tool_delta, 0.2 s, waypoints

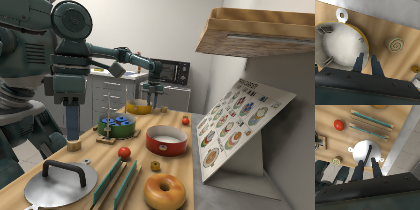R -158 164 336, 0 100 0, 34 0 -94, 23. L -5 254 926, 0 100 -1, 99 0 -17, 23. Base. Camera 1127, 3 26 97, 99 -11 0

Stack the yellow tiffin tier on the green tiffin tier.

R500500500 L500500500499500500500 B500500500
